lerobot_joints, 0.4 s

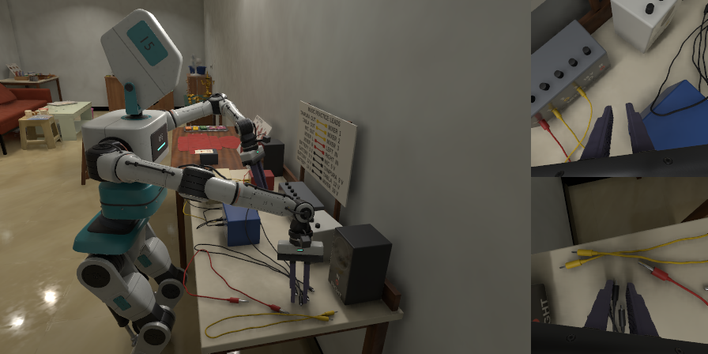R joints 90 25 -120 38 98 -74 112, 629 -395 22, 2 -26 -96, -99 13 -5, 23. L joints 108 29 -106 101 89 -67 50, 526 74 166, 32 -13 -94, -38 -93 0, 23. Torso joints 325. Base. Camera 487 -1160 696, 4 93 -36, 100 -2 4
{"right_j1.pos": 89.7, "right_j2.pos": 25.0, "right_j3.pos": -119.9, "right_j4.pos": 38.4, "right_j5.pos": 98.4, "right_j6.pos": -73.8, "right_j7.pos": 111.9, "right_grip.pos": 18, "left_j1.pos": 108.5, "left_j2.pos": 29.4, "left_j3.pos": -105.9, "left_j4.pos": 101.2, "left_j5.pos": 89.2, "left_j6.pos": -67.0, "left_j7.pos": 50.4, "left_grip.pos": 18, "t1.pos": 324.9, "forward.pos": 0.0, "left.pos": 0.0, "turn_left.pos": 0.0}

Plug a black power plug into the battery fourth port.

{"right_j1.pos": 90.6, "right_j2.pos": 27.2, "right_j3.pos": -120.3, "right_j4.pos": 43.6, "right_j5.pos": 97.2, "right_j6.pos": -73.1, "right_j7.pos": 114.8, "right_grip.pos": 18, "left_j1.pos": 108.5, "left_j2.pos": 29.4, "left_j3.pos": -106.0, "left_j4.pos": 101.1, "left_j5.pos": 89.2, "left_j6.pos": -67.0, "left_j7.pos": 50.4, "left_grip.pos": 18, "t1.pos": 324.9, "forward.pos": 0.0, "left.pos": -0.1, "turn_left.pos": 0.0}
